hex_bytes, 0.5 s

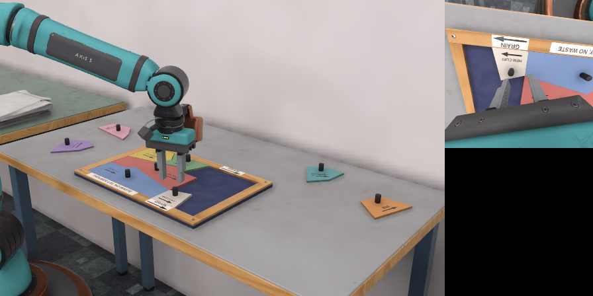R -125 527 1193, 0 100 0, -93 0 38, 38. Camera 586, 0 36 93, 100 0 0

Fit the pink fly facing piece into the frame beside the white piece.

420C447D17FE7EE929A69
